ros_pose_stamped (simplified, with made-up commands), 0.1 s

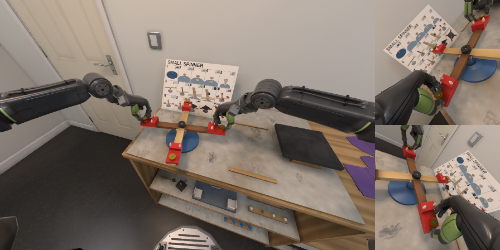R 506 -124 134, 0 0 -100, 80 59 0, 32, tips 14 23 124, 23 71 125, 6 70 125, -10 40 66, -22 39 60. L 536 231 133, 0 -1 -100, -80 60 0, 14, tips 17 -33 124, 25 -63 125, 5 -61 124, -10 -42 56, -22 -42 51. Base. Head 3 44. Camera 106 5 509, 72 4 -69, 5 -100 0
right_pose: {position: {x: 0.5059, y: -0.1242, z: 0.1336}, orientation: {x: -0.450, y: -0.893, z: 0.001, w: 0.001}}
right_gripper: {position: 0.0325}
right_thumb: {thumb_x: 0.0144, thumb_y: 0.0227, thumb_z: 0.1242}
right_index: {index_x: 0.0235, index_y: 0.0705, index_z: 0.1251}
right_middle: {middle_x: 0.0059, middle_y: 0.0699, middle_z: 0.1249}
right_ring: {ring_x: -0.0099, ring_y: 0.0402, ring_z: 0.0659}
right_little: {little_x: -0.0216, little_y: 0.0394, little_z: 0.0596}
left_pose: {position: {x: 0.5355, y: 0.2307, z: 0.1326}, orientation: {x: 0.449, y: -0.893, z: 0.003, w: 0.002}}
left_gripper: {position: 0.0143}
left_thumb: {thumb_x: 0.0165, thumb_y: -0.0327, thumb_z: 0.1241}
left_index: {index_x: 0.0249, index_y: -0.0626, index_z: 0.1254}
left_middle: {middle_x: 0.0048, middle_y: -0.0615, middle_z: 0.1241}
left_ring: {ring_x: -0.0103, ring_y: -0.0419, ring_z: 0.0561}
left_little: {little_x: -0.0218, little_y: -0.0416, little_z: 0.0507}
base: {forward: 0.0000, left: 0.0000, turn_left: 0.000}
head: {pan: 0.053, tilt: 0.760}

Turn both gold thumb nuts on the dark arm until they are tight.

right_pose: {position: {x: 0.4985, y: -0.1244, z: 0.1325}, orientation: {x: -0.450, y: -0.893, z: 0.001, w: 0.001}}
right_gripper: {position: 0.0299}
right_thumb: {thumb_x: 0.0147, thumb_y: 0.0255, thumb_z: 0.1243}
right_index: {index_x: 0.0235, index_y: 0.0706, index_z: 0.1251}
right_middle: {middle_x: 0.0059, middle_y: 0.0700, middle_z: 0.1249}
right_ring: {ring_x: -0.0100, ring_y: 0.0400, ring_z: 0.0654}
right_little: {little_x: -0.0214, little_y: 0.0395, little_z: 0.0597}
left_pose: {position: {x: 0.5353, y: 0.2301, z: 0.1324}, orientation: {x: 0.446, y: -0.895, z: 0.002, w: 0.002}}
left_gripper: {position: 0.0153}
left_thumb: {thumb_x: 0.0233, thumb_y: -0.0316, thumb_z: 0.1240}
left_index: {index_x: 0.0249, index_y: -0.0647, index_z: 0.1254}
left_middle: {middle_x: 0.0048, middle_y: -0.0639, middle_z: 0.1241}
left_ring: {ring_x: -0.0092, ring_y: -0.0419, ring_z: 0.0562}
left_little: {little_x: -0.0217, little_y: -0.0405, little_z: 0.0508}
base: {forward: -0.0001, left: 0.0000, turn_left: 0.000}
